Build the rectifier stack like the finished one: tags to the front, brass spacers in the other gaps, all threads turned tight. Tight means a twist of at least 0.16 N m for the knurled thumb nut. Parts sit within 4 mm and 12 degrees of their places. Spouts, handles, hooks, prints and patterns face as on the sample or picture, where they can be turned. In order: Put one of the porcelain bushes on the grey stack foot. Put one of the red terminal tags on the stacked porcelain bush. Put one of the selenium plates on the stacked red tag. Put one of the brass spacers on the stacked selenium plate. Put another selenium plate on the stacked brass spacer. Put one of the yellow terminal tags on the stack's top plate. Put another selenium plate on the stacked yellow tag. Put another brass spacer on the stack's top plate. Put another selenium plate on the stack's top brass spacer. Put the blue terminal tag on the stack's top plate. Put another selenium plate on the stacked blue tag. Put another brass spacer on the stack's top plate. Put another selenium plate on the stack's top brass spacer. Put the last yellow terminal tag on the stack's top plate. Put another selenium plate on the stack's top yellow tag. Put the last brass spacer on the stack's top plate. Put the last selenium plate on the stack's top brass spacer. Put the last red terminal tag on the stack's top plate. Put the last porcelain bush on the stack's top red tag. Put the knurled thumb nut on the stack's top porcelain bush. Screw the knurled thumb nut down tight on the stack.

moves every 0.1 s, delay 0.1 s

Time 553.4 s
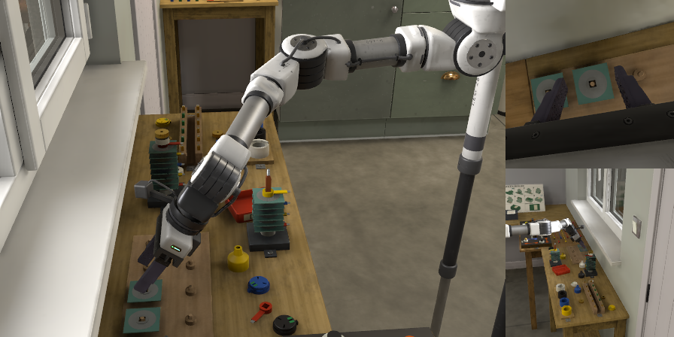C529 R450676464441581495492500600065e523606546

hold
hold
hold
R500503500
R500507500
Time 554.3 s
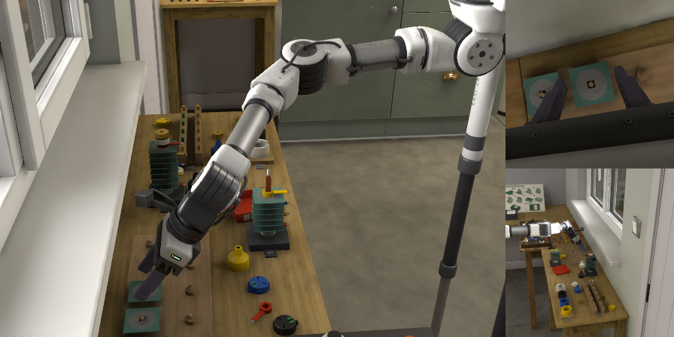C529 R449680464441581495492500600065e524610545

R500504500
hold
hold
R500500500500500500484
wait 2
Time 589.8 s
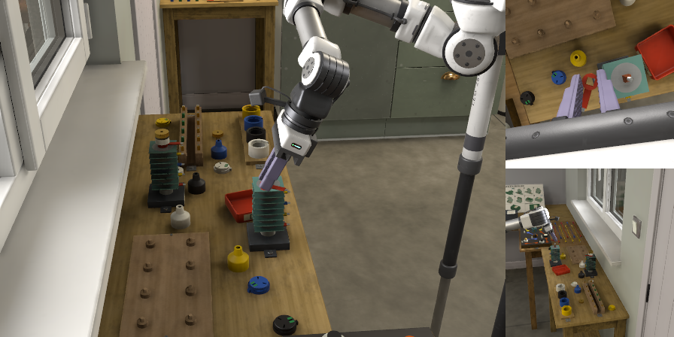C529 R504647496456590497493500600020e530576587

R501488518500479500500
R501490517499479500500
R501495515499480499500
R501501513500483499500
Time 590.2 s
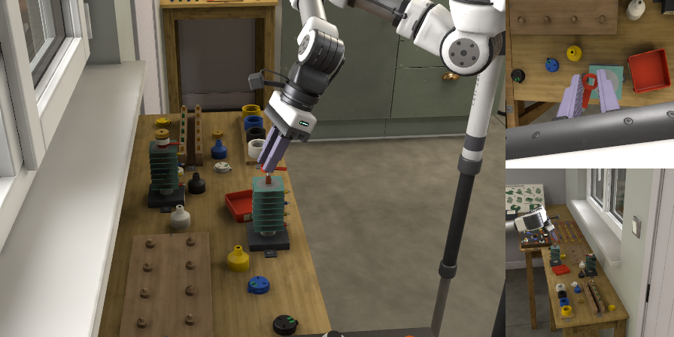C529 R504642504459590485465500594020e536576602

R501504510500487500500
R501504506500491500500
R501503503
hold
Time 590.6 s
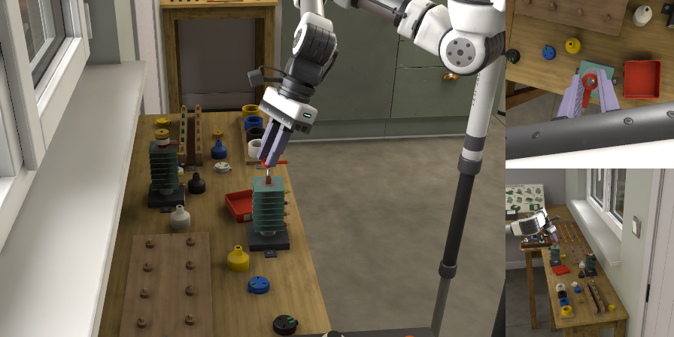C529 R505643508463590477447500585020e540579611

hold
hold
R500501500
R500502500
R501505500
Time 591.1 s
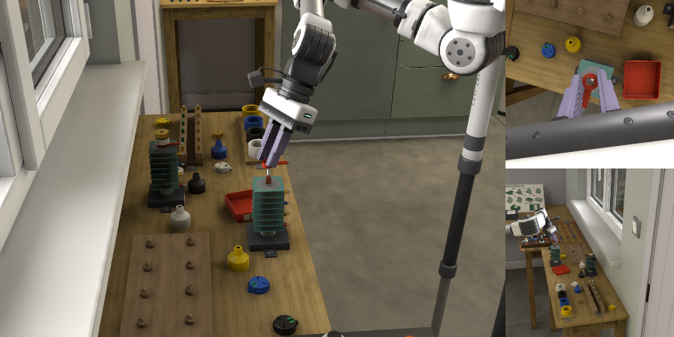C529 R505643508463590477447500585020e540579611

R501508500
R501510500
R500511500
R500512501
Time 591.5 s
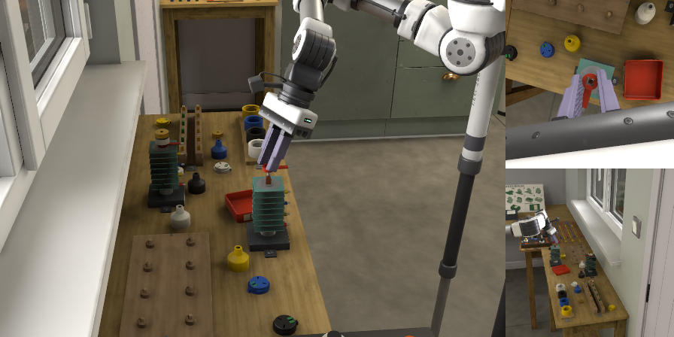C529 R505646508463590477447500585020e540580611

R500512500
R501511500
R501510500
R500507500
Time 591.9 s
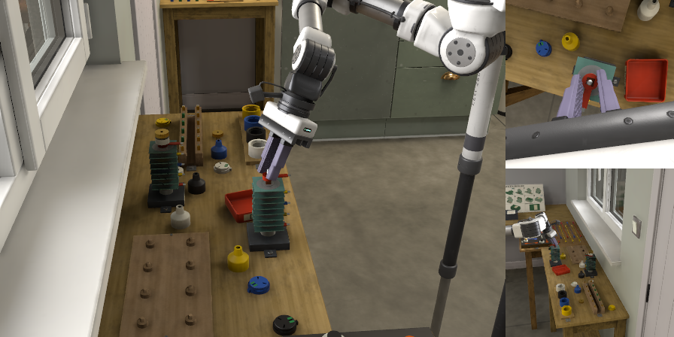C529 R505651508463590477447500585020e539583611

R500504500
R500502500
hold
hold
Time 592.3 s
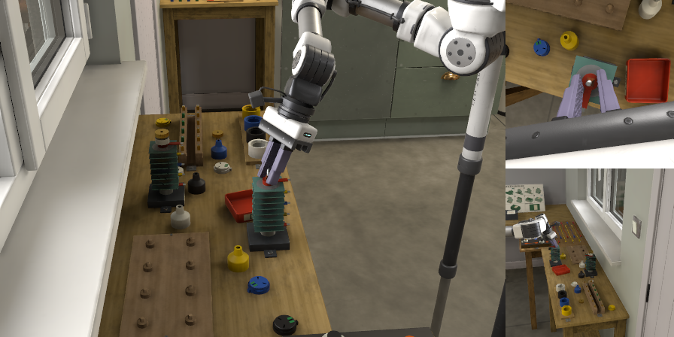C529 R505653508463590477447500585020e538584611

hold
R500500500500500500512
hold
hold
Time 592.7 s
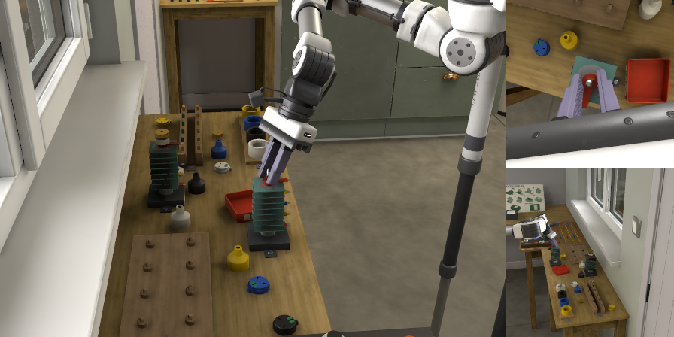C529 R505653508463590477447500585020e538584611

hold
hold
hold
R503495502500499500500
R506489504500497500500
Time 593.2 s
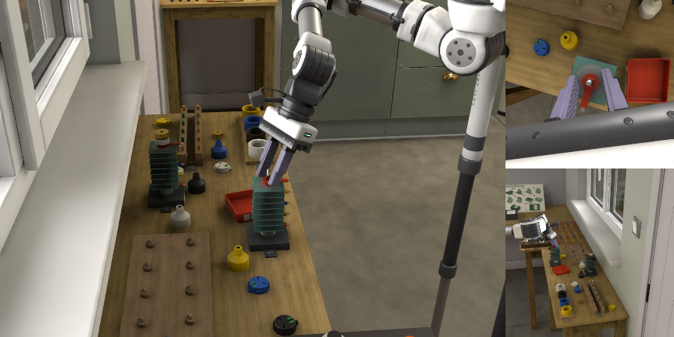C529 R505653508463590477447500585032e538584611

R512480509500494500500
R514475514500492500500
R509478520500490500500
R498488525500489500500
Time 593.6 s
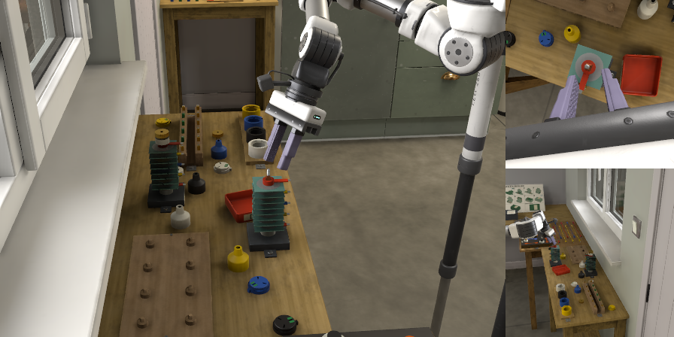C529 R510645512465590474439500580032e543580616

R483503530500488500500
R472514533500488500500
R466521535500489499500
R465523536500489500504
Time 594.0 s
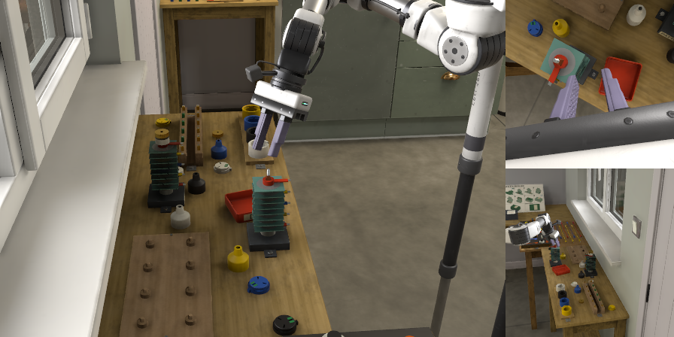C529 R503646525470590468427500569032e552584627

R465523536500488500500
R465523536500488500500
R465523536500488500500
R465523536500488500500
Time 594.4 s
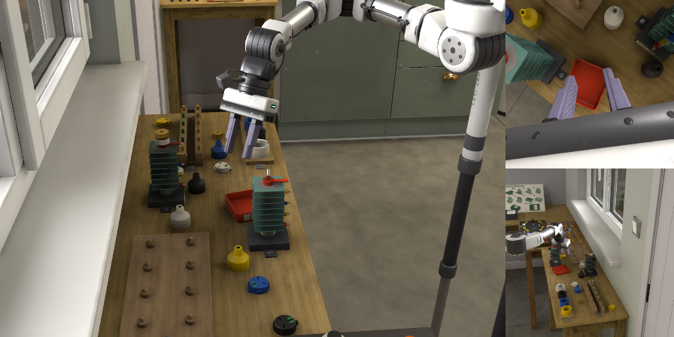C529 R488656539476590464417500556036e556594633

R465523536500488501500
R464523536500489501506
R465523535500489501500
R465522536500488500500
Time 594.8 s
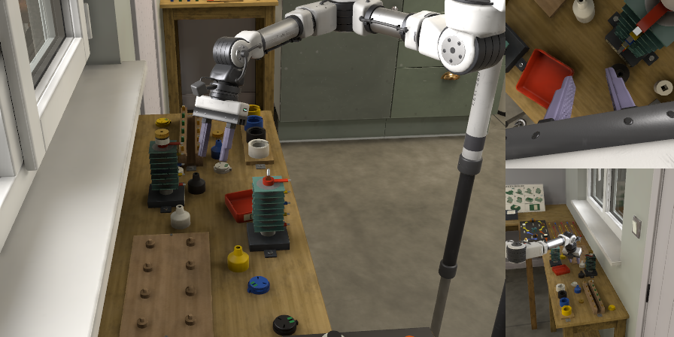C529 R474665554481590460410500543042e557604634

R465522536500488500500
R465522535501488501500
R467521533501489501500
R470518530501491501500
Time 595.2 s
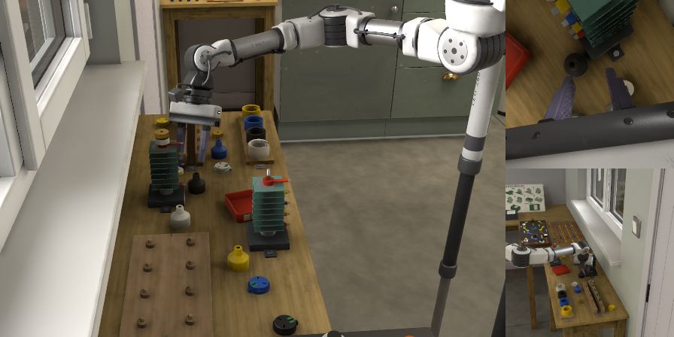C529 R461674568488590458404500527042e552613629

R478514522500493500500
R486509514500496500500
R494504507
hold
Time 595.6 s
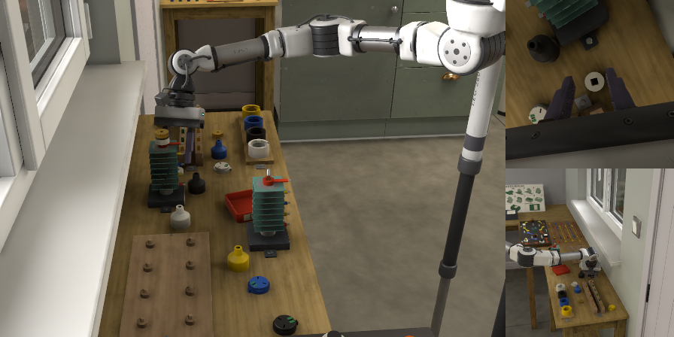C529 R453679576492590456402501519042e546617622

hold
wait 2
R499503500500498501500
R499508500500497500500
R499514500500496500500
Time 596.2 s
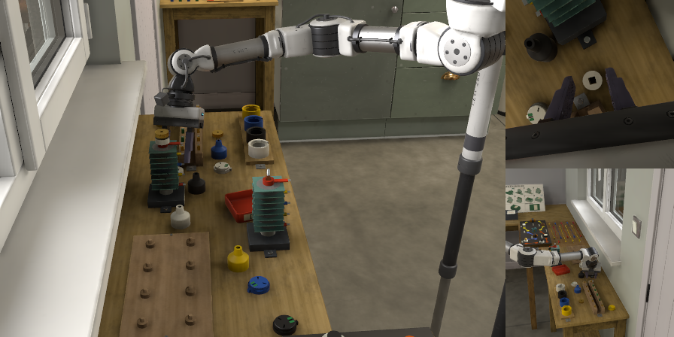C529 R452679576492590457402500518042e545617622

R500516500500497500500
R500514500500497500500
R500509500
R500505500
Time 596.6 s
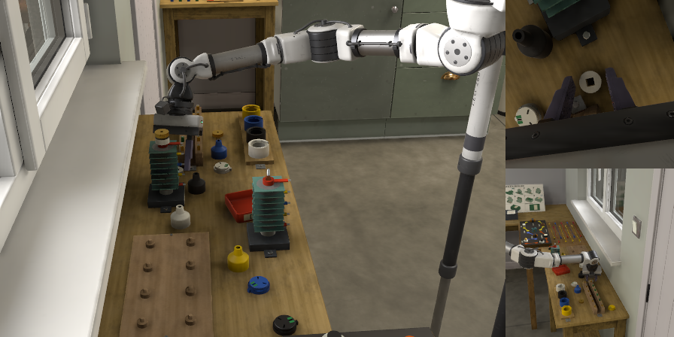C529 R452685576494590456401500513042e544620620

R500502500
hold
R500499500500500500479
R500500500
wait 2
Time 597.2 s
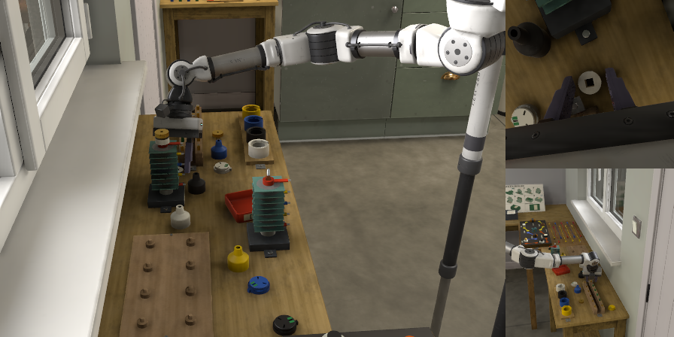C529 R452686576495590456401500513042e544620619

hold
hold
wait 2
R500497500500501500490
R500492500
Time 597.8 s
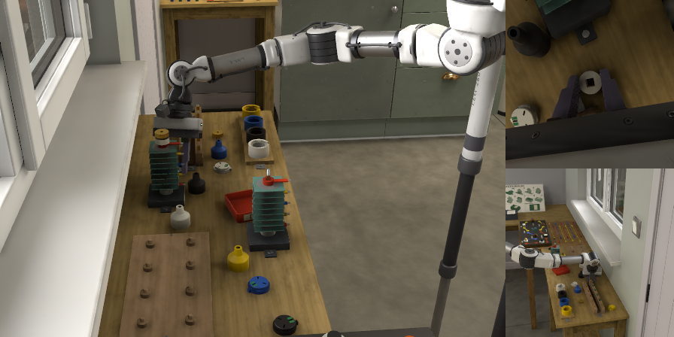C529 R452686576494590456401500513029e544621619

R502483498500504500500
R505476493500507500500
R510472485500512500500
R517472477500517500500
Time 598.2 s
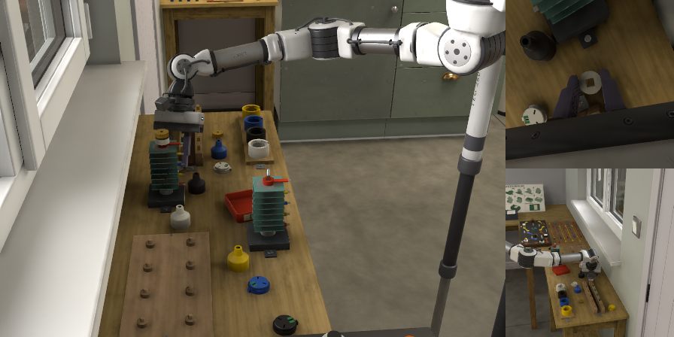C529 R453680575492590457402500518029e546617622

R524474468500520500500
R528477463500520500500
R530479461500520500500
R530479461499521500500
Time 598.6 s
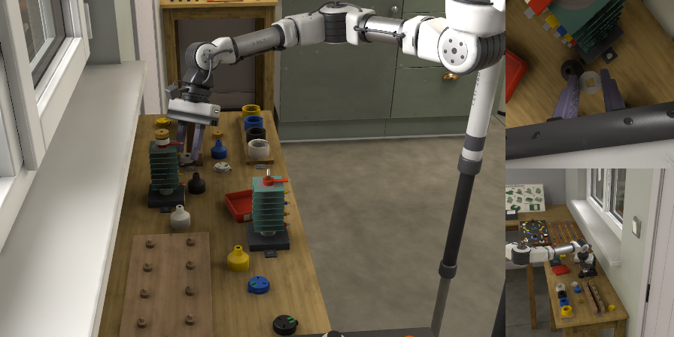C529 R461670564481590461409499542029e552609630

R530478462499521499500
R530478462500521499500
R530478462500521499500e496471494
R530479461500522500500e492473489
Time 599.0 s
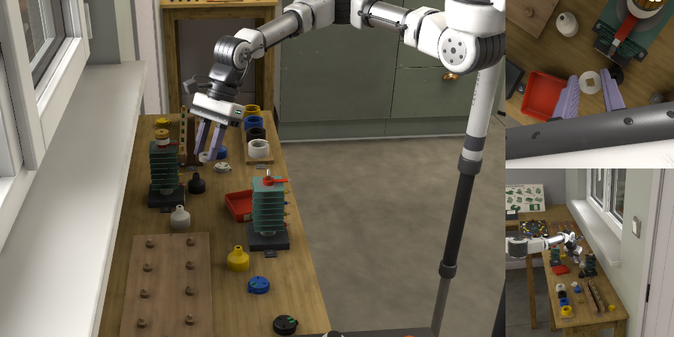C529 R473661548471590467425500566029e554597632

R530478462500522500500
R530479462500521500500
R530478462500521499500
R530479462500521499500
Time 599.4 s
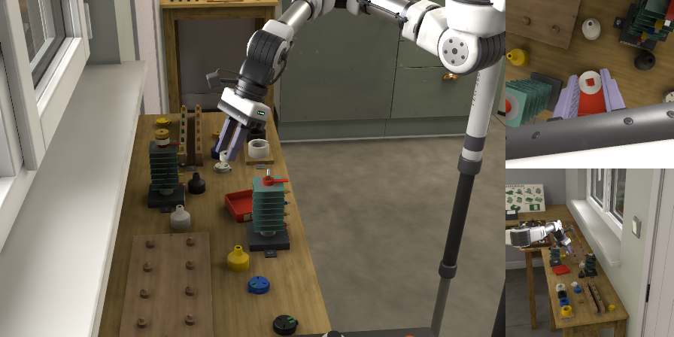C529 R486652533462590477447499585029e550586626

R530479463500522500500
R529481464500521500500
R526486467500519500500e479488462
R522492472500517500500e478504466
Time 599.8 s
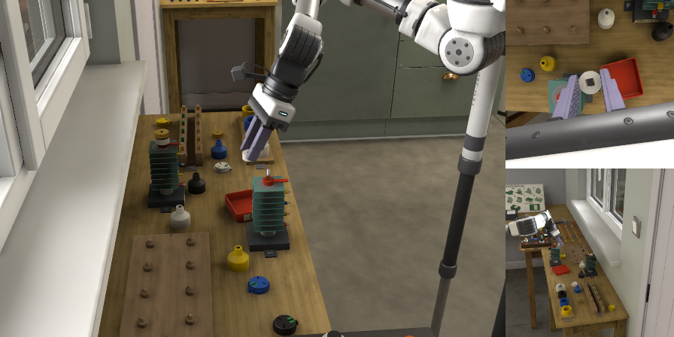C529 R498644518457590489474499596029e542576612

R516499481500512500500e483510476
R509503489500507500500
R504503495500503500500
hold
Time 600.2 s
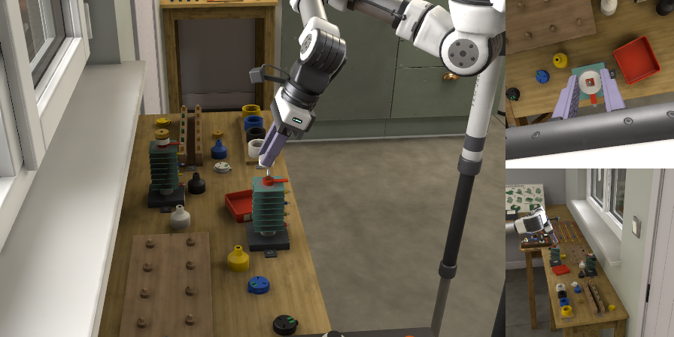C529 R504643509456590496491499600029e535578602

hold
hold
R500502500
R500503500
R500506499
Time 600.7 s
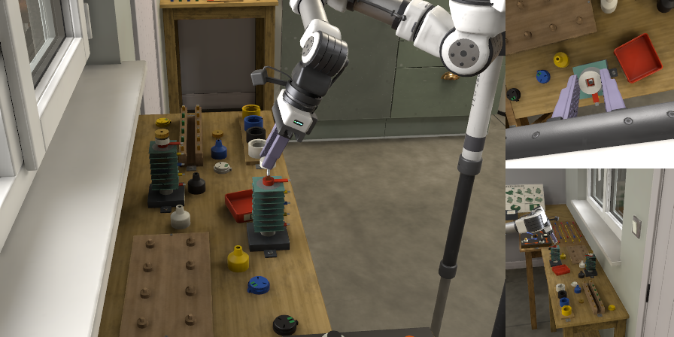C529 R505643509456590497492499600029e535578601

R501508499
R501510499
R501511499
R500511500
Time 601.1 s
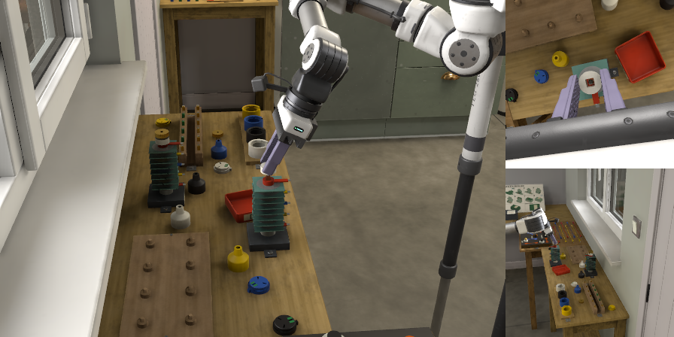C529 R505647509456590497492499600029e534579600

R500510500
R500507500
R500504500
R500502500
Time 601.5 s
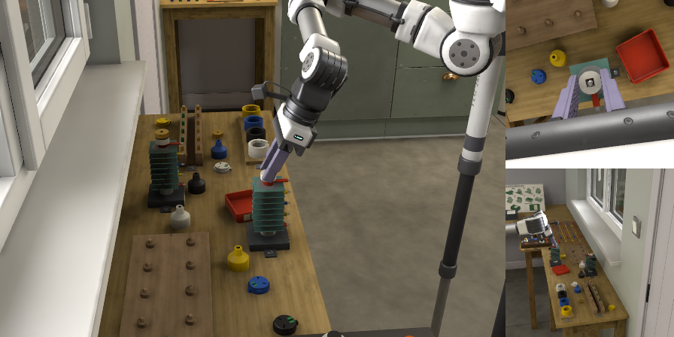C529 R505650508456590497492499600029e533581600

hold
hold
hold
R500500500500500500511
hold
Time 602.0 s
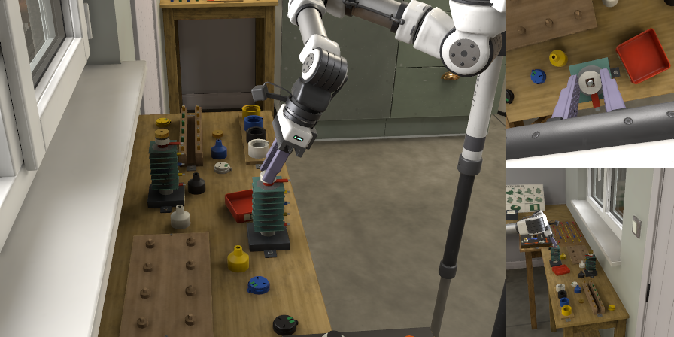C529 R505651508456590497492500600029e533581600

hold
hold
hold
hold
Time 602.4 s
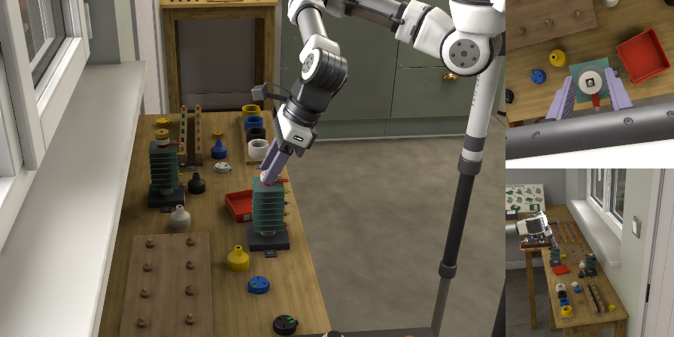C529 R505651508456590497492500600040e533581600

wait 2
R504496501
R509490501500500500503
R515482504
R518478508500500499500
R515483518500499498500
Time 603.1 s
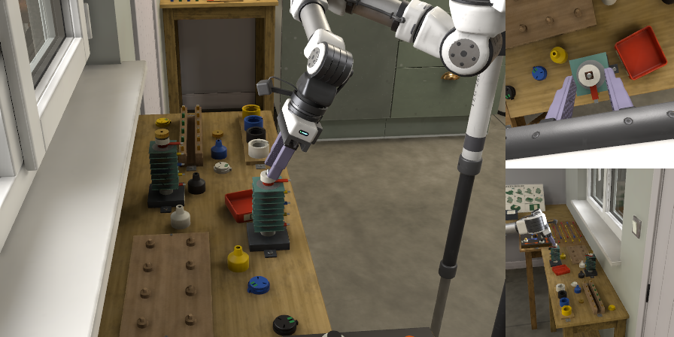C529 R508647509456590497492500600040e534579601

R507491528500499497500
R496503539500499495500
R488511546500498494500
R483517551501498494500
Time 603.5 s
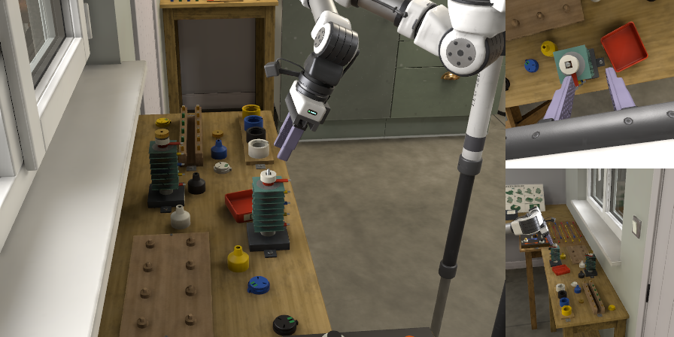C529 R512643519459591496491500600043e541578612

R483517551501498495500
R483517550501498495500
R483517550501498495500
R483517550501498494500
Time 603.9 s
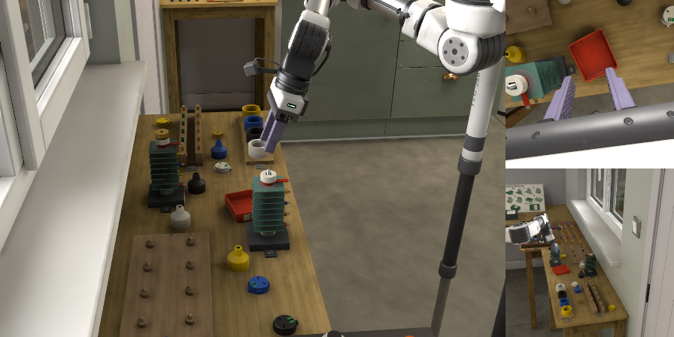C529 R505649540467594496488500599043e553584628

R483517551501498494500
R483517551501498495500
R483517550501498495500
R483517550501498495500
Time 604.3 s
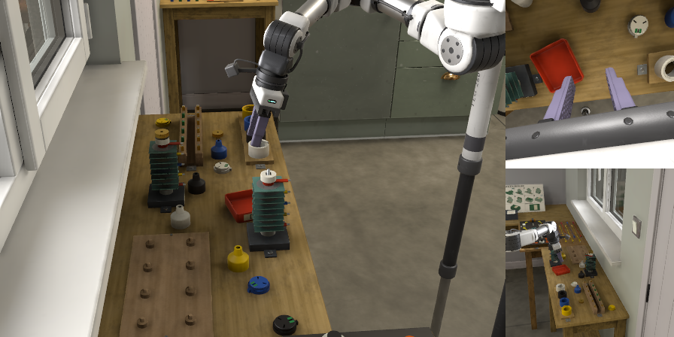C529 R498656560474597496485500599043e563589637

R482517550501498495500
R483517551501498495500
R483517550501498495500
R483517551501498494500
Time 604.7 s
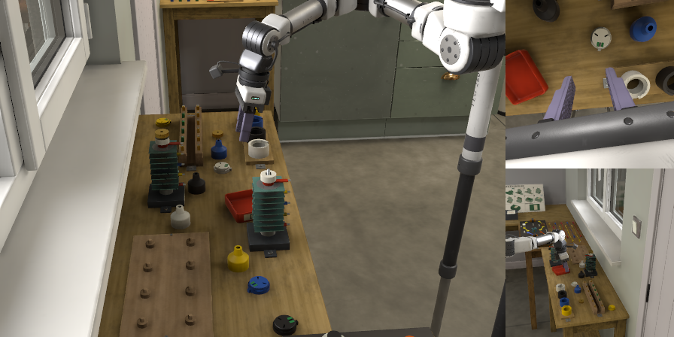C529 R491663580482598497482500598043e570593642

R483517550501498495500
R483517551502498495500
R483517550502498495500
R483516550502498495500
